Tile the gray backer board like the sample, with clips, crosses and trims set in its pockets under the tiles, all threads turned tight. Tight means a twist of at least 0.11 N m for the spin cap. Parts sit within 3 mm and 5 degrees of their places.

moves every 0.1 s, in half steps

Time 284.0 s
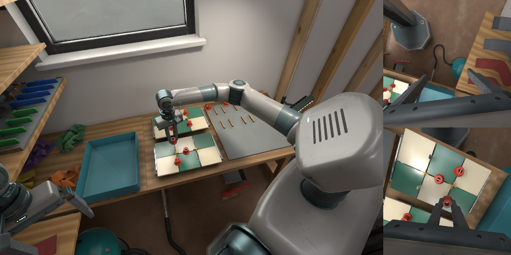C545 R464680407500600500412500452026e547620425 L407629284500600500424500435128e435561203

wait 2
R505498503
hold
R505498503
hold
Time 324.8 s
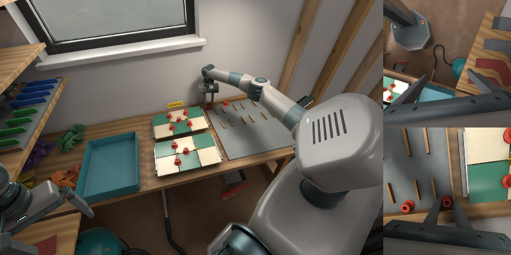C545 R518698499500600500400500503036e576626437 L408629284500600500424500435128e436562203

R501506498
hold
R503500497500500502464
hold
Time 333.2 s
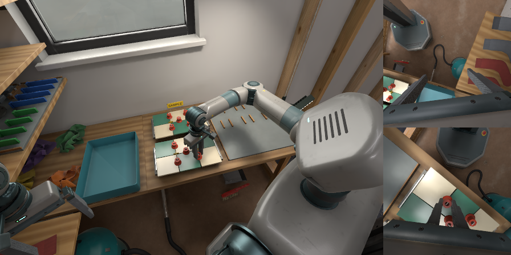C545 R498688387500600500428500431026e567628434 L407629284500600500424500435128e435561203

R502498500499644502500
R502498500498644500500
R502500500500644500500
R502500500500644500500
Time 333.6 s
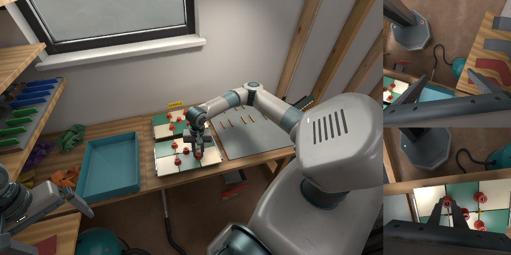C545 R498688387500600500401500513026e568630434 L408629284500600500424500435128e435562203

R502500500500644500500
R502498500499644502500
R502500500499644502500
R502500500500644502500
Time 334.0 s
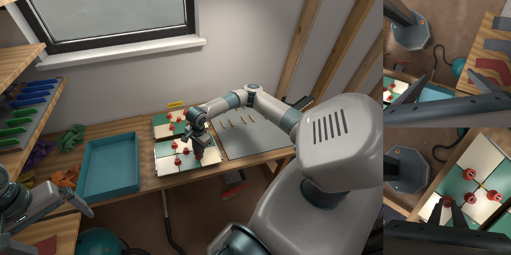C545 R498689387500600500433500574026e568632433 L407629284500600500424500435128e435562203

R502498500500644500500
R502498500500644500500
R502500500500644500500e498494500
R502500500500644502500e501478504
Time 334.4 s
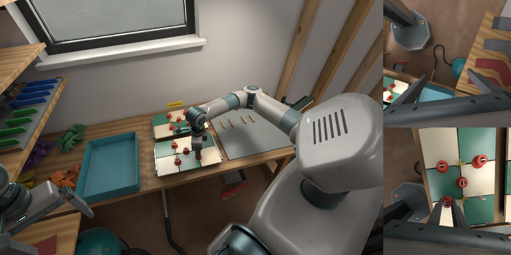C545 R498689387500600500516500599026e567634433 L407629284500600500424500435128e435562203

R502498500500644502500
R502498500500644502500
R502500500500644500500
R502500500498644500500e500510498
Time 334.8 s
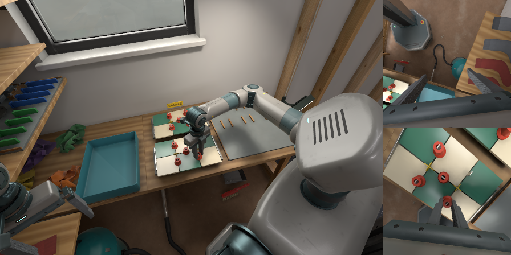C545 R498689387500600500582500558026e568632433 L408629284500600500424500435128e435562204

R502500500500644500500
R502500500500644500500
R502500500500644500500
R502500500500644500500
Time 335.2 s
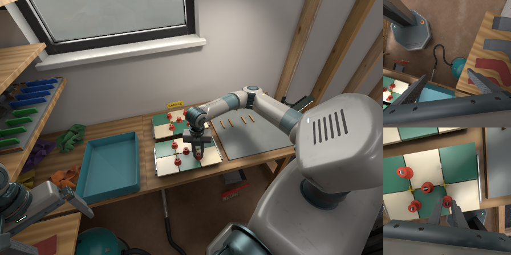C545 R498689387500600500598500481026e567634433 L407629284500600500424500435128e435562204

R502498500500620502500
R502498500500578502500
hold
hold
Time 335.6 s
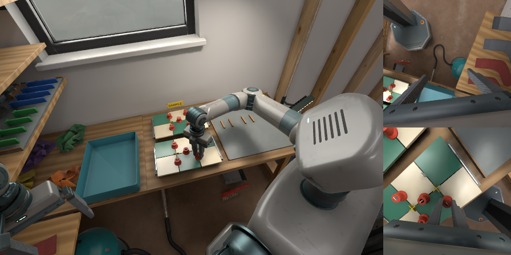C545 R498689387500600500581500442026e567636433 L407629284500600500424500435128e435562204

R502498500500504500500
hold
hold
R502498500500500500510
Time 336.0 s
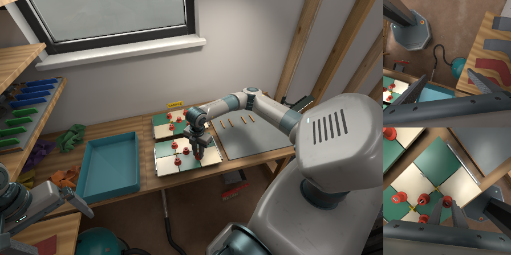C545 R498689387500600500581500441026e567636433 L407629284500600500424500435128e435562204

R502498500500500500509
hold
hold
R504500499500492500500
R504500499500454500500
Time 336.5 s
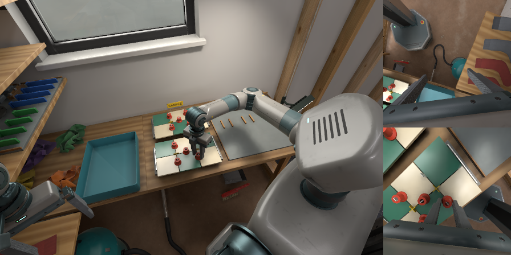C545 R498689387500600500581500441036e567636433 L407629284500600500424500435128e435562204

R504500499500408500500
R502498500500372500500
R502498500500356500500
R502498501500352500500
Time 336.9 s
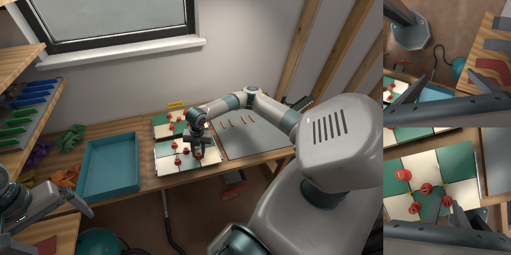C545 R498689387500600500599500485035e567634433 L407629284500600500424500435128e435562204

R502498501500352502500e503480503
R502498501500350502500
R502498500500350500500
R502498500500350500500
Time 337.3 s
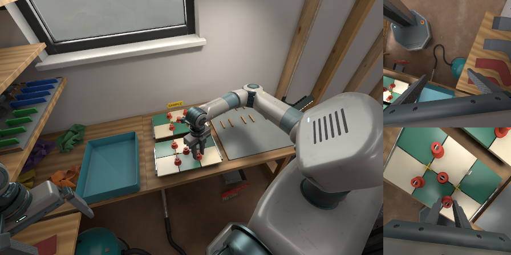C545 R498689387500600500571500571035e568631433 L408629284500600500424500435128e435561203

R502498500500350500500
R502498500500350500500
R504498499500350500500
R504498499500350500500
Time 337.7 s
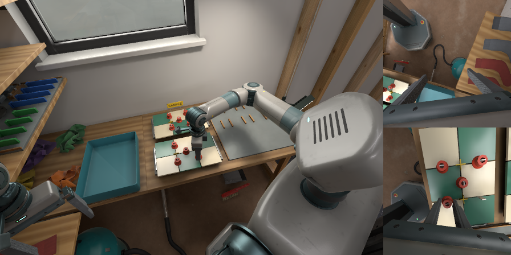C545 R498689387500600500506500600035e568630434 L407629284500600500424500435128e435561204

R502498500500350500500
R502498500500350500500
R502498500500350500500
R502498500500350500500e500486502
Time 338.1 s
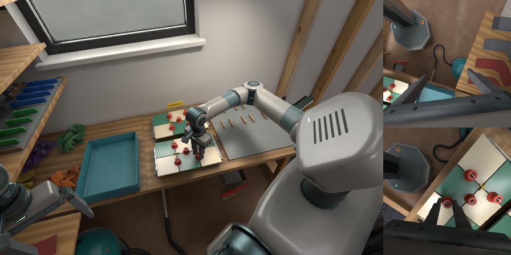C545 R498689387500600500423500564035e568628434 L407629284500600500424500435128e435561203

R502498501500350500500
R502498501500350500500
R504500499500350500500
R504498499500350500500
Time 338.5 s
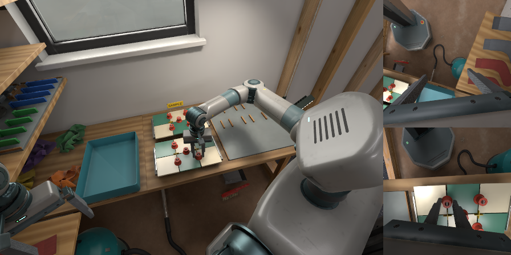C545 R498689387500600500401500486035e568626434 L407629284500600500424500435128e435561203

R502498500500350500500
R502498500500350500500
R502498500500350500500
R502498500500350500500
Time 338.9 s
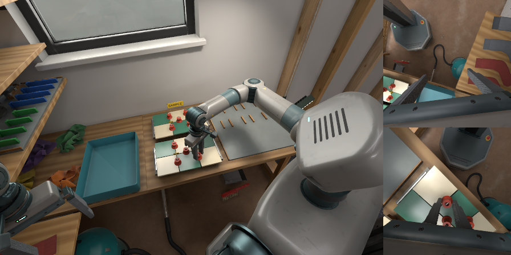C545 R498689387500600500436500424035e568625434 L407629284500600500424500435128e435561203

R502498500500350502500e498484500
R502498500500350502500
R504498499500358502500
R504498501502396500500
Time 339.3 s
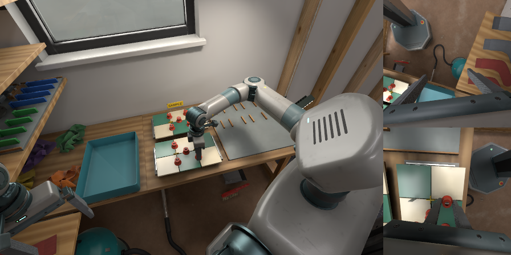C545 R498689387500600500523500403035e568623435 L407629284500600500424500435128e435562203

hold
hold
R502498500500494500489
hold
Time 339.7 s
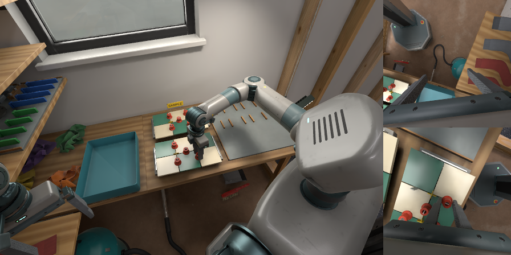C545 R498689387500600500547500412026e568622435 L407629284500600500424500435128e435562204

hold
hold
R502498500500508500497
R502500500500546500500
R502500500500592500500
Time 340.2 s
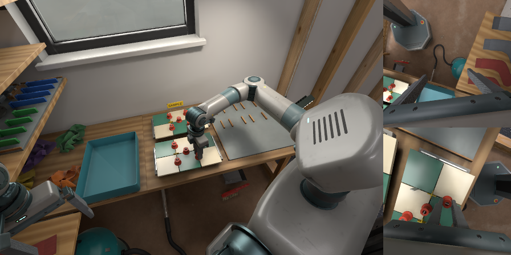C545 R498689387500600500542500409026e568622434 L408629284500600500424500435128e435562204

R502500500500628502500
R502498500500644502500
R502498500499648502500
R502500500498650500500
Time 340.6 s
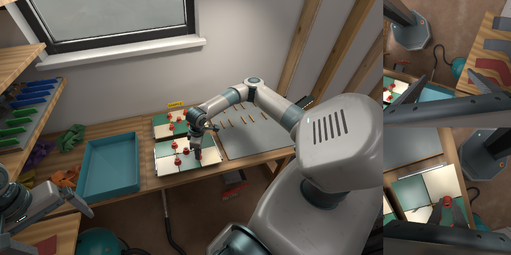C545 R498689387500600501470500405026e568624434 L407629284500600500424500435128e435562204

R502500500498650500500
R502500500500650500500e498506499
R502500500500650500500
R502498500500650500500
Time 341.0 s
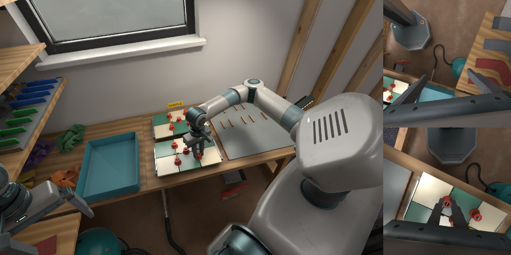C545 R498689387500600500409500458026e568625434 L407629284500600500424500435128e435561203

R502500500500650502500
R502498500500650502500
R502500500500650502500
R502500500499650502500
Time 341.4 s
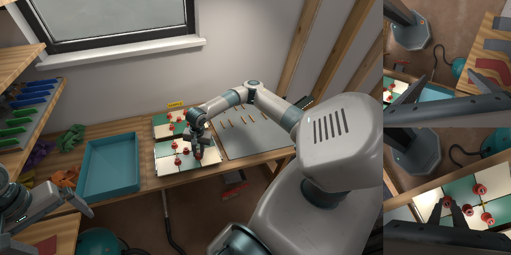C545 R498689387500600500408500539026e568627434 L408629284500600500424500435128e435561203

R502500500498650500500e502512500
R502498500498650500500
R502498500500650500500
R502498500500650500500
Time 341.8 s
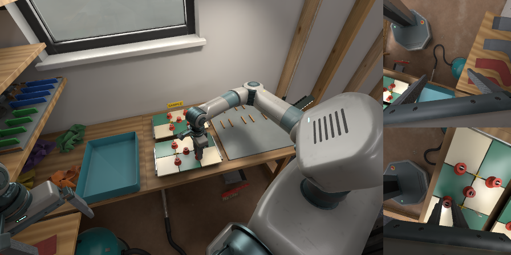C545 R498689387500600500467500594026e568629434 L407629284500600500424500435128e435561204

R502500500500650502500
R502500500500650502500
R502500500500650500500
R502498500500650500500e498508499
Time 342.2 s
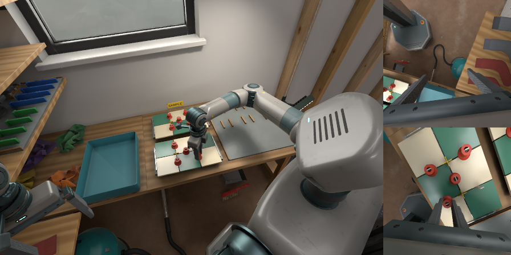C545 R498689387500600500547500588026e568632433 L408629284500600500424500435128e435561203

R502500500500650500500
R502500500500650500500
R502500500500650500500
R502500500500650500500
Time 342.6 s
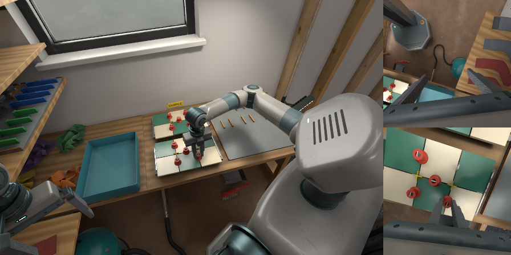C545 R498690387500600500594500534026e568633433 L407629284500600500424500435128e435562204

R502498500500650500500
R502498500500642502500
R502498500500604502500
hold
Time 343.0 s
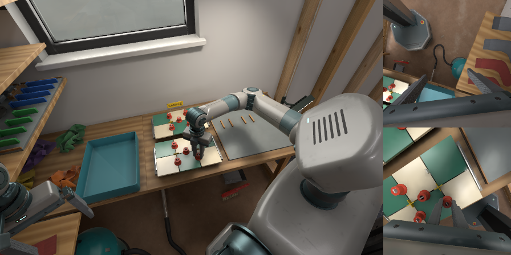C545 R498690387500600500586500449026e568636433 L407629284500600500424500435128e435562204

R502498500500524500500
hold
hold
hold
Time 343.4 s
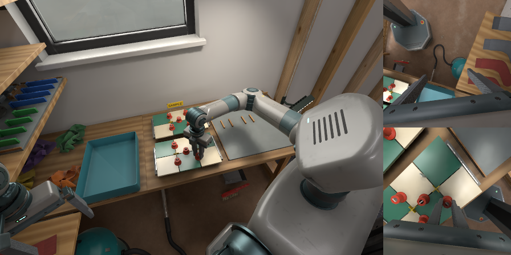C545 R498690387500600500580500441026e567637432 L407629284500600500424500435128e435562204

hold
R502498500500498500509
hold
hold
hold
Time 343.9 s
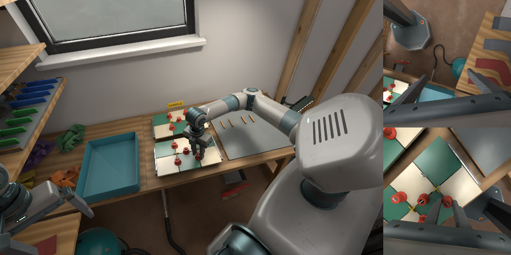C545 R497689387500600500581500441035e567636432 L407629284500600500424500435128e435562204

R504500499500476502500
R504500499500432502500
R504500499500390500500
R502498500500364500500
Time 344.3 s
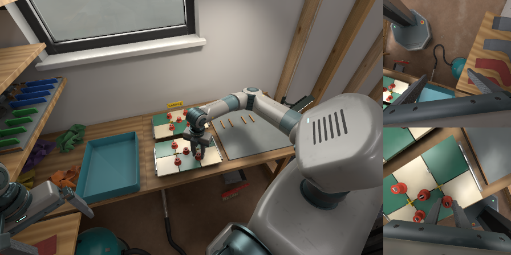C545 R498690387500600500594500466035e568636433 L408629284500600500424500435128e435562204

R502498500500354500500
R502498500500350500500
R502498500500350500500e501480504
R502498500500350500500
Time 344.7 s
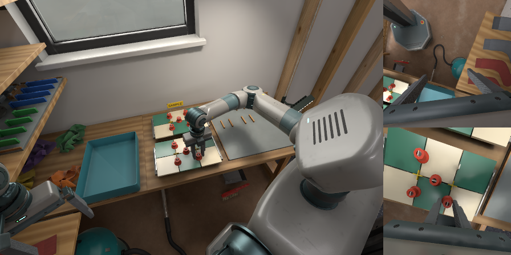C545 R498690387500600500589500545035e568633433 L407629284500600500424500435128e435562204

R502498501500350500500
R502498500500350500500
R502498501500350500500
R502498500500350500500
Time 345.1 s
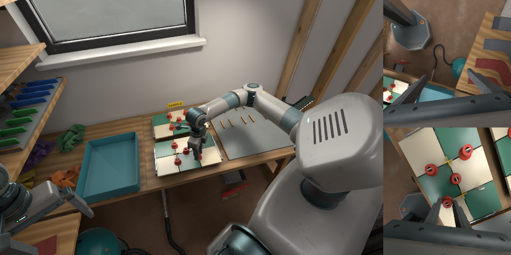C545 R498690387500600500526500596035e568631434 L407629284500600500424500435128e435562204

R504498499500350500500
R504498499500350500500
R504498499500350500500
R502498500500350500500e503486503
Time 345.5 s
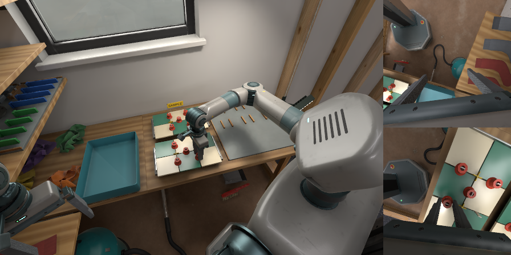C545 R498690387500600500455500590035e568629434 L407629284500600500424500435128e435562204

R502498500500350500500
R502498501500350500500
R502500500500350500500
R502500500500350500500
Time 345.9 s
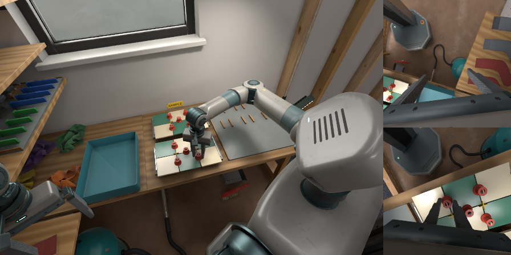C545 R498690387500600500401500517035e568627434 L407629284500600500424500435128e435561203

R502498500500350500500
R502498500500350500500
R504498501500350500500
R504498501500350500500e498484500
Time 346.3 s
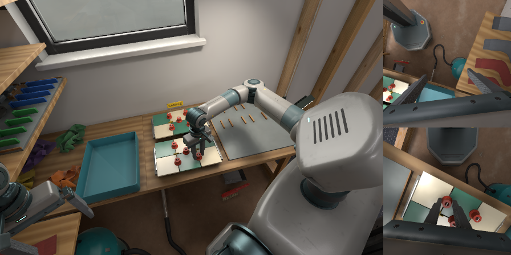C545 R498690387500600500421500439035e568626434 L407629284500600500424500435128e435561203

R502498501500350500500
R502498500500350500500
R502498500500350500500
R502498500502350500500
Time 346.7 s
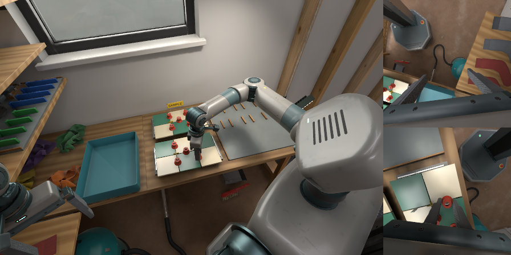C545 R498690387500600500482500402035e568623435 L407629284500600500424500435128e435562204

R502498500502376500500
R502498500500420500500
R504498499500462500500
hold
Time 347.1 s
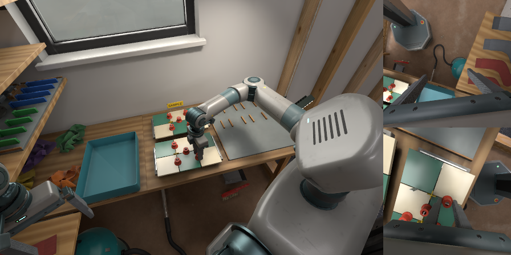C545 R498690387500600500544500410035e568623434 L407629284500600500424500435128e435562204

R504498499500496502488
hold
hold
hold
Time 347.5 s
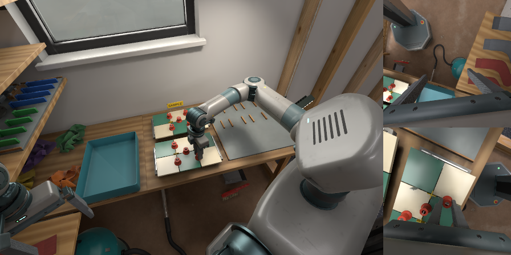C545 R498690387500600500547500412027e568623435 L407629284500600500424500435128e435562204

R502500500500526500500
R502500500500570500500
R502500500500612500500
R502500500498636500500e500508498
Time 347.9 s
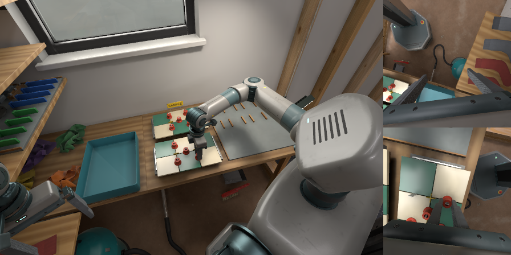C545 R498690387500600500529501404027e568623434 L408629284500600500424500435128e435562204

R502500500498646500500
R502500500498650500500
R502500500500650500500
R502500500500650500500
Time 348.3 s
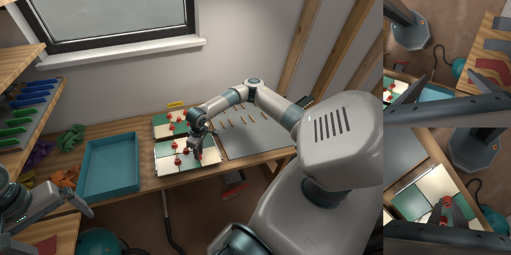C545 R498690387500600500442500418027e568625434 L408629284500600500424500435128e435561203

R502500500500650500500e500510500
R502500500500650502500
R502500500500650502500
R502500500500650502500
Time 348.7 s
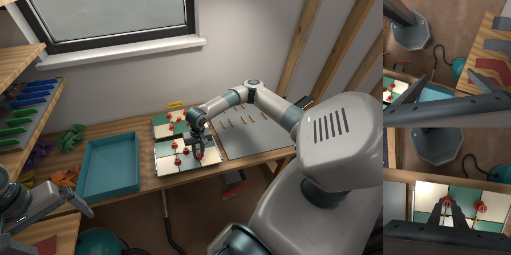C545 R498690387500600500401500488027e568626434 L408629284500600500424500435128e435561203

R502500500498650500500
R502500500498650500500e502512500
R502500500498650500500
R502500500500650502500
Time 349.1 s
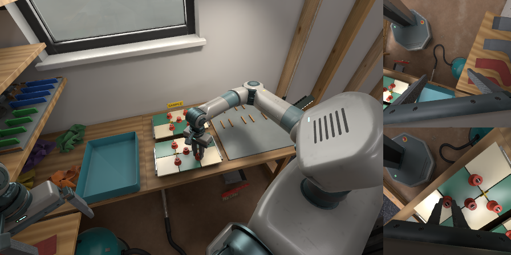C545 R498690387500600500424500565027e568628434 L408629284500600500424500435128e435561203

R502500500500650502500
R502500500500650500500
R502500500500650500500
R502500500500650500500e498510499
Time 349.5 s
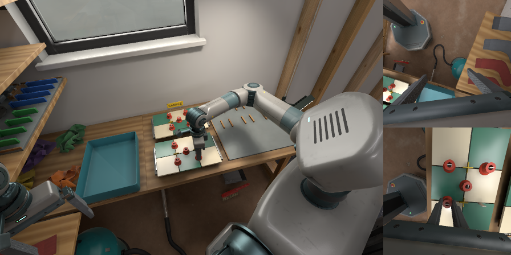C545 R498690387500600500497500600027e568631434 L408629284500600500424500435128e435561203

R502500500500650500500
R502500500500650502500
R502500500500650502500
R502500500500650502500
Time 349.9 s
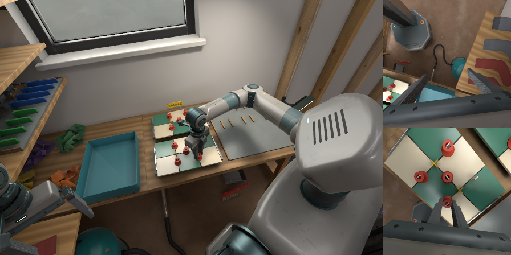C545 R498690387500600500564500577027e568633433 L407629284500600500424500435128e435562204

R502500500500650500500
R502500500498650500500
R502500500498650500500
R502500500500650500500
